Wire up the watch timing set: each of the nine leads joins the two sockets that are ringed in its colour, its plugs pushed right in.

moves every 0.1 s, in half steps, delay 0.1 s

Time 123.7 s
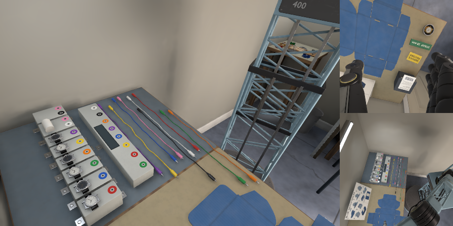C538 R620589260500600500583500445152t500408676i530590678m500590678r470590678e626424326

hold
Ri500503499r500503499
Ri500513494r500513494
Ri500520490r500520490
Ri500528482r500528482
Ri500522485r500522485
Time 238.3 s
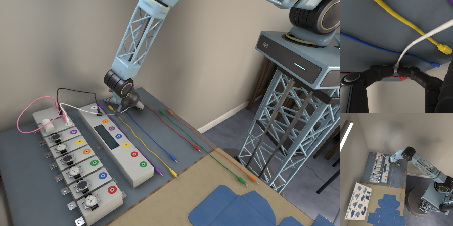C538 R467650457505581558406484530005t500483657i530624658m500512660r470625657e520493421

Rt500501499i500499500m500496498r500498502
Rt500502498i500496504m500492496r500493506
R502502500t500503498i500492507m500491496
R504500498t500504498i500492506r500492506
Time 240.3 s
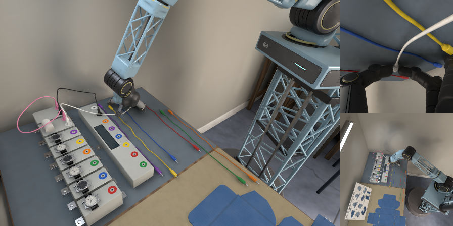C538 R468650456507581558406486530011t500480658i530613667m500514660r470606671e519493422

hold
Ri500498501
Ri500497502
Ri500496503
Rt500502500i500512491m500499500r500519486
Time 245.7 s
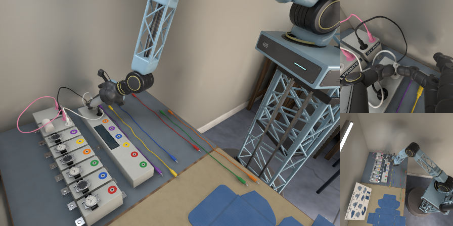C538 R429632435422557526533502594003t500484659i530594676m500511661r470595676e521484430

R500508502
R500508500
R500508498
R502508500
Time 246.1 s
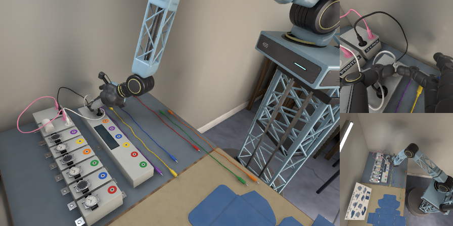C538 R430634435422557527533501594003t500484659i530594676m500511661r470595676e520485429

hold
hold
hold
R500506500
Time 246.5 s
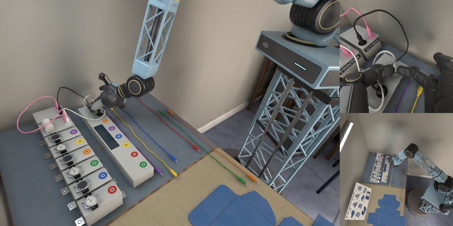C538 R430635435422557527533501594003t500484660i530594676m500511661r470595676e520486429

R500510500
R500512500
R500512500
hold
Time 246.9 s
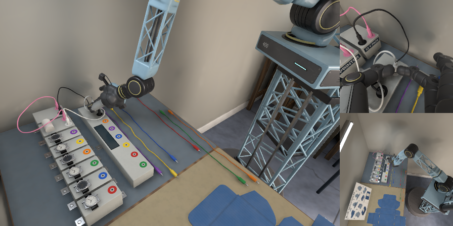C538 R430635435422557527533501594003t500484660i530594676m500511661r470595676e520487429

R502506500
hold
hold
R500504500t500521485i500503499m500469476r500502499
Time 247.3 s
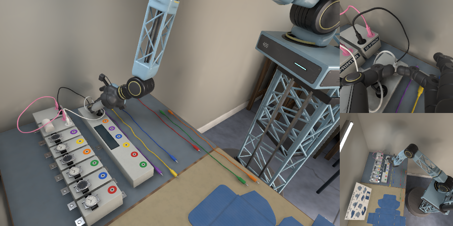C538 R430636435422557527533501594003t500484659i530594676m500511661r470595676e520487429

R500502500500500500500t500512491i500514493m500482487r500514492
Rt500501497i500522487m500499496r500517491
R500500500t500497499i500518489m500506499r500522487
R500494500t500497498i500516489m500507499r500518487
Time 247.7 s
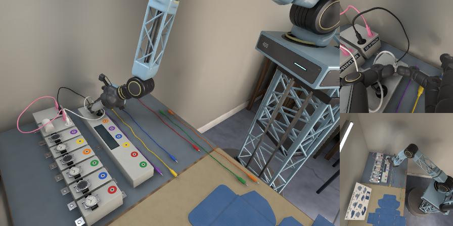C538 R430636435422557527533501594004t500484659i530610668m500511660r470609669e520487429

R500488500i500511491m500507501r500513490
R498482500t500497500i500508493m500503501
R496480502t500498500m500500501
R490486504t500499500m500499500
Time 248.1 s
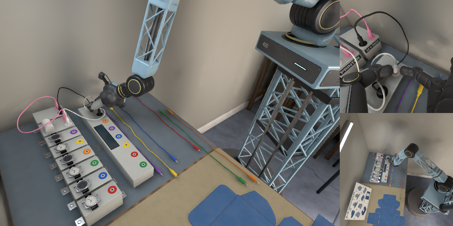C538 R429633435422557527533501594014t500481657i530623658m500518660r470624657e520485429

R488494506t500501501
hold
R496500500
hold
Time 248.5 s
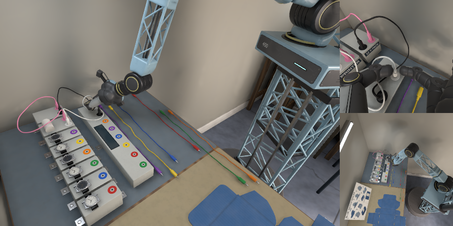C538 R428632436422557527533501594013t500481658i530624657m500517660r470625657e520484430

R500500500
Rt500502500m500498500
Rt500505500m500495500
hold
Rt500505500m500495500
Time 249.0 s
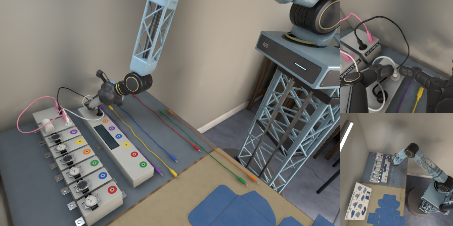C538 R428632436422557527533501594009t500483658i530624657m500515660r470625657e520484429

Rt500504500m500495500
R500502500t500502498i500500501m500494497
R500508500t500511492i500497503m500481488r500497503
R500514500t500518487i500493506m500471479r500493506
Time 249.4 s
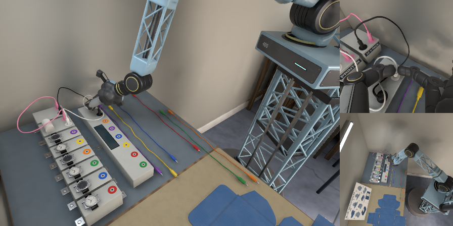C538 R427632436422557527533501594002t500486659i530625657m500512661r470625657e520485429

R500518500t500521486i500493506m500468476r500492506
R502522500i500492506m500469477r500492506
R504526500t500519487i500492506r500492506
R504530500i500492506r500492505
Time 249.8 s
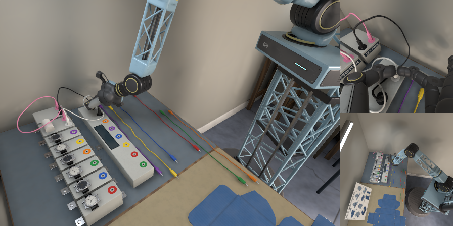C538 R427633436422556527533501594000t500488657i530618663m500510659r470616664e520486430

R502528500i500492505r500492505
R504532500i500492505r500492505
R504536500i500492505r500492505
R506538502i500492505m500470479r500492505
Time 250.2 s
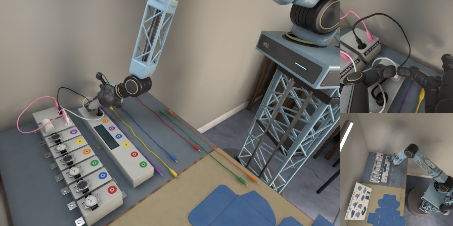C538 R426634435422556527533501594000t500488656i530608670m500510658r470607670e519488430

R506540502i500492504r500492504
hold
hold
R504524500500500500500t500516491i500501499m500473483r500502499
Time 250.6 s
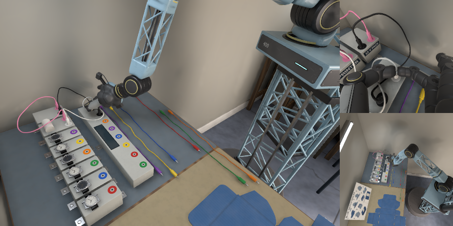C538 R426635436422556527533501594000t500488655i530598675m500510657r470598675e519488430

R500512500t500504497i500513493m500488493r500513493
R500504500t500491502i500517490m500507500r500517490
R502494500t500486504i500521487m500514503r500516490
R512474494t500485504i500516489m500516503r500516489
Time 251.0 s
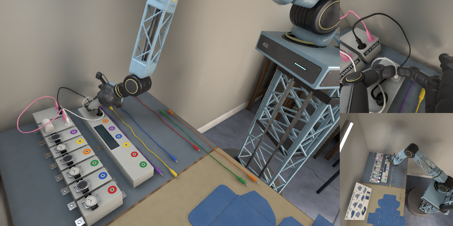C538 R427634436422557526533501594002t500486655i530608670m500511657r470607670e519487430

R528450491t500490502i500511491m500511503r500513490
R552430487t500496500m500504501
R564424490498504500500i500502498
R548442511494516492500i500505496m500499500
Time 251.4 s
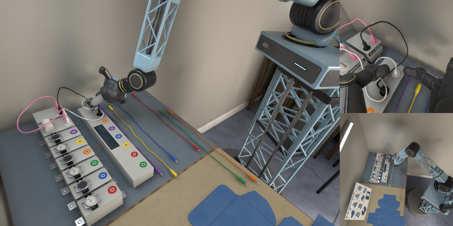C538 R432626434422556526533501594029t500473658i530621660m500525660r470624658e523478430

R521470537488528484500
R495496542487534480500i500503497
R483510534487536480500e500500510
R477516525487536480500e489514530
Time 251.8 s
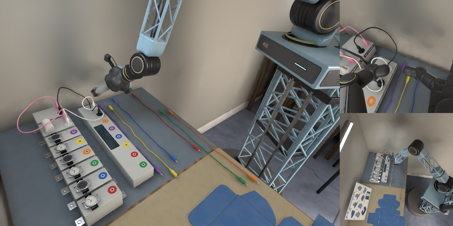C538 R438618440432564534548504588028t500473658i530625657m500524660r470625657e528467430

R477520525487534480500e481524554
R477522527487534480500e476532571
R479526525485536478500e470550589
R477532525483542476500e468566591
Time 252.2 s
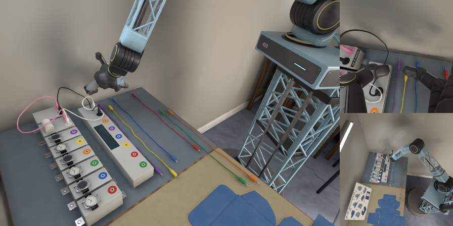C538 R435622445452576543569503572028t500473658i530625657m500524660r470625657e524471440

R477540527481546473500
R481546526481546473500
R488554518483540476500
R492562512487532480500
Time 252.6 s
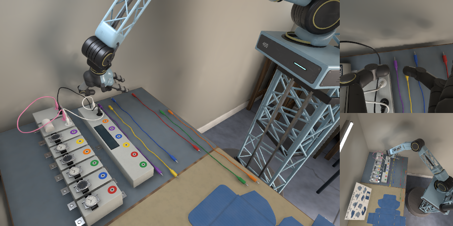C538 R431630450481588543588496547028t500473658i530625657m500524660r470625657e518487456

R494562508490522488500
R498552502
R500530500
R502514500
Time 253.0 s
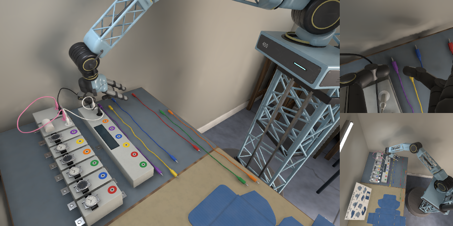C538 R430642451498592538594489531028t500473658i530625657m500524660r470625657e514505459

hold
R500500500
hold
hold
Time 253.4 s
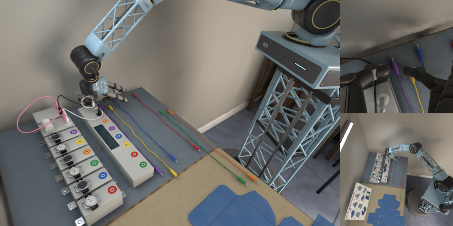C538 R430644451497592538594490532028t500473658i530625657m500524660r470625657e514506459

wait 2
R500504500
R500508500
R502512500
R502512498500502500500
R502512498t500501500
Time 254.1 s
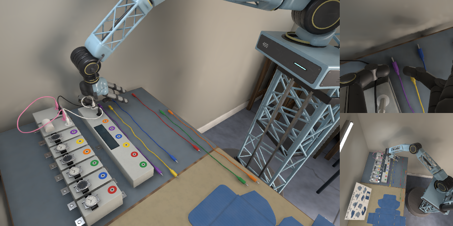C538 R430645451497592538594490532028t500473658i530625657m500524660r470625657e514507459

R502514500
R502514500
R500514500
R500512500
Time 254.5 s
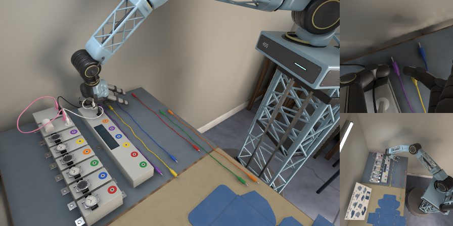C538 R430648451497592538595490531027t500474658i530625657m500524660r470625657e513509459

R500510500
R500510500
R500510500
hold
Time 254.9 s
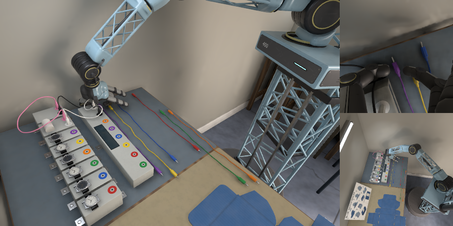C538 R430650451498592538595490531027t500474658i530625657m500524660r470625657e513511458

R500500500500500500500t500500499
hold
hold
R502500500t500499500
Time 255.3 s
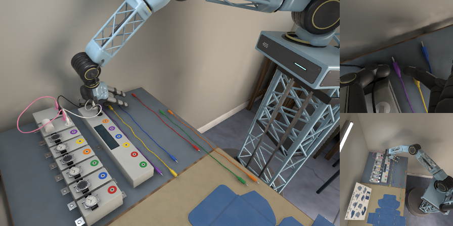C538 R430650451498593538595490531027t500474657i530625657m500524660r470625657e513511458

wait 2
Rm500499500
R502502502502498500500t500504501m500495500
Rt500505501
Rm500495500
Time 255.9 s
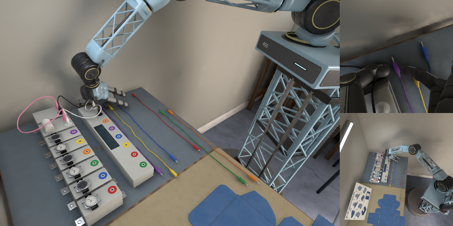C538 R430650451498592538595490531026t500474657i530625657m500523660r470625657e513511458

Rt500504500m500495500
R500502500t500503500m500495500
Rt500503500m500495500
Rt500504500m500495500
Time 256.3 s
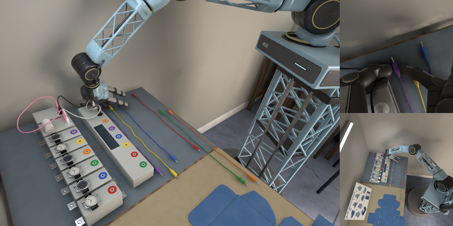C538 R430651451498592538594489531015t500479658i530625657m500517660r470625657e513511458

Rt500504500m500495500
Rt500504500m500495500
Rt500500499m500499499
Rt500502498i500498502m500495497r500498501
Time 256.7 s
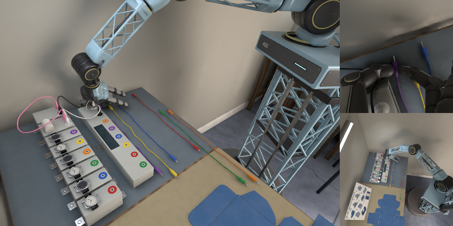C538 R430651451498592538594489531006t500482658i530625657m500512661r470625657e513511458

Rt500505497i500493506m500492496r500495505
Rt500506497m500491495r500492506
Ri500492506m500492496r500492506
Ri500492506r500492506
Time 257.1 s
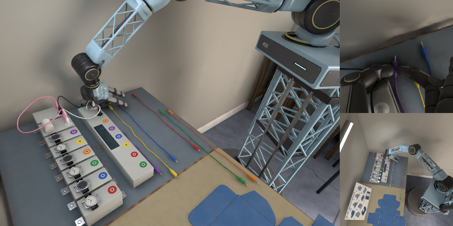C538 R430651451498592538594489531005t500483658i530620661m500511660r470620661e513512458

Ri500492506r500492506
Ri500492505m500491496r500492505
R500502500i500492505r500492505
R500504500t500506497i500492505r500492505
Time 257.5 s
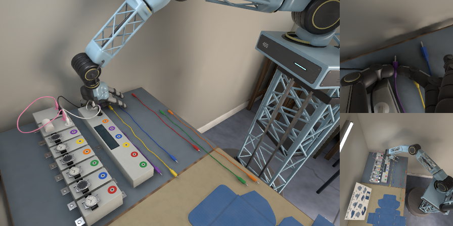C538 R430651451498592539594489531005t500483658i530611668m500510660r470613666e513512458

Ri500492505m500491495r500492505
Ri500492505r500492505
hold
hold
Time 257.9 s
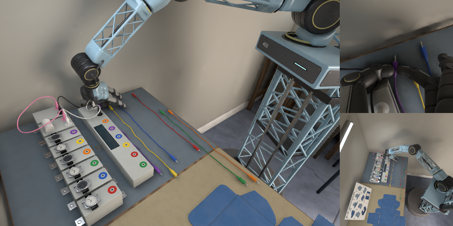C538 R431650451499592539594488531004t500483658i530601674m500510660r470611667e513512458

R504484494t500508496i500500499m500488493r500492505
R510458486t500511494i500503498m500483490
R519422476i500505497m500483489
R527396471t500512493m500482489
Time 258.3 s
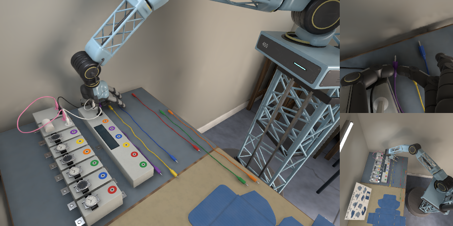C538 R431647450498592539594489531004t500483658i530599675m500510660r470605671e514508458

R537384461t500513492m500481488
R545384465500496500500t500514492
R561396472500490500500i500502499m500480487r500501500
R579410476498484498500m500479486
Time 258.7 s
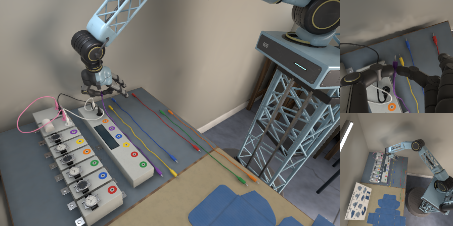C538 R439625443496592539594490532004t500483659i530603673m500510660r470604672e518486459

R597428479498482498500t500515491
R608446483500480498500m500478485
R616464487500478498500
R622478489498478498500t500516490i500499500m500476484
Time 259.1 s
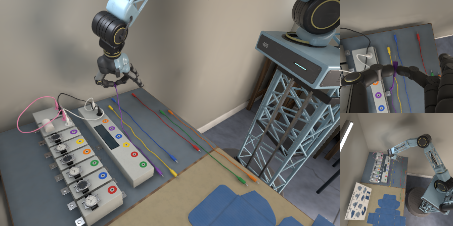C538 R457610439491592537589491544004t500483659i530604672m500510661r470605672e529463461

R622502493498478498500
R614528493498480498500t500517489m500475482
R590564492500482498500i500498501r500499500
R562594496500484498500i500496502m500474481r500498501
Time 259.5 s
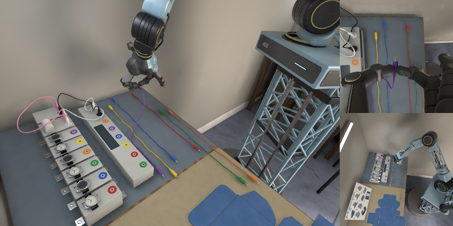C538 R482609437484593534581492558004t500483659i530603672m500510661r470605672e537449460

R532616497500488498500t500514491i500492504m500479486r500495503
R512620500t500513492i500492504m500480487r500493503
R502612500t500515490m500477484r500495503
R500598500t500517488i500498501m500474481r500497501
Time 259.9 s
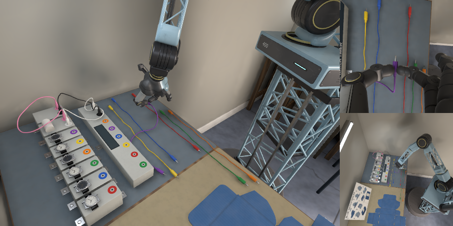C538 R490631436482593533576491565004t500483659i530597675m500510661r470600674e529462454

R500572500t500519487m500472479r500497501
R500548500t500520486m500470477r500498500
R500522498t500521485i500501500m500469476r500499500
Rt500521486m500469477r500498501
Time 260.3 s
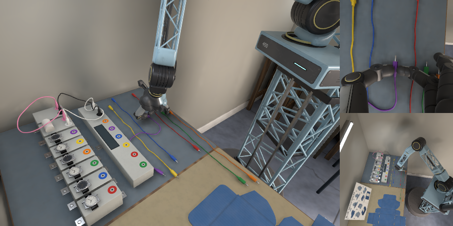C538 R490647437483593533576491565004t500483659i530595676m500510661r470597675e522475451

R500504500498500502500t500522485m500468475
Rm500467474
Rt500523484i500499500m500467473
hold
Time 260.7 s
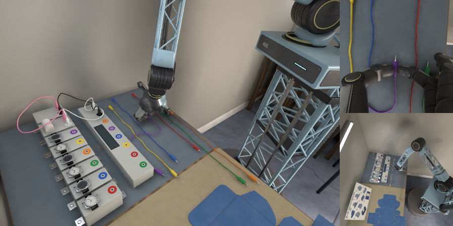C538 R490648436484593534575489565003t500483659i530596676m500510661r470598675e522476450

hold
R500502502
R498502502496500504500
hold
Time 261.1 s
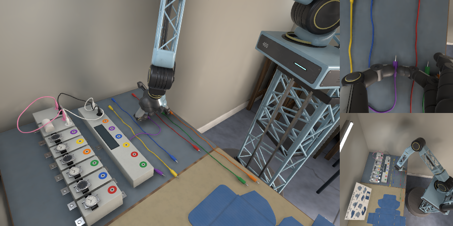C538 R490648436484593534575489565003t500484659i530595676m500510661r470598675e522476450

R498506502496500504500
R498512502
R500500500500500500500
R500498502498500504500
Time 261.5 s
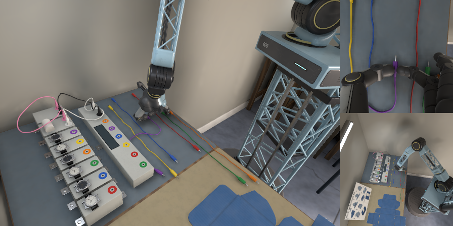C538 R490648436485593533575489565003t500484659i530595676m500510661r470599674e521477451

R500498502
hold
hold
hold
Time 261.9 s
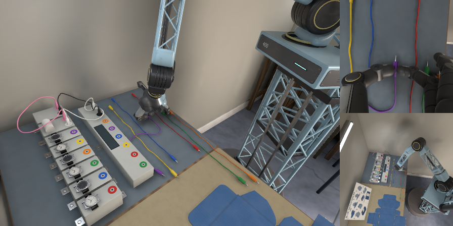C538 R490648436484593533575490565003t500484659i530595676m500510661r470597675e522476451

R500500500500500500500
hold
hold
hold
